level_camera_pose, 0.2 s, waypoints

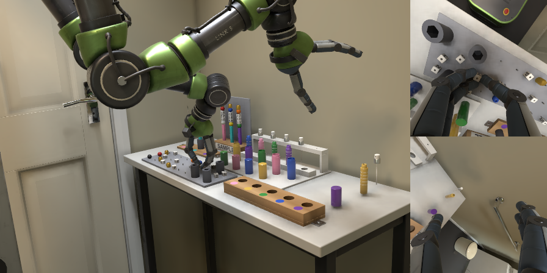R 267 116 926, 77 58 26, 61 -79 -5, 126, tips 0 -75 146, 12 74 147, -12 74 147. L -37 381 1226, 0 100 0, -85 0 53, 3, tips 0 11 145, 12 -12 146, -12 -6 145. Base. Camera 416, -2 24 97, 100 7 0
R567529482577558526561421495126t500500500i500500500m500500500 L491595556500600500415500553003t500500500i500500500m500500500 B500500500

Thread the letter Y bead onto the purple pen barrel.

L492572562515599503416511553001t500498499i500504498m500501500
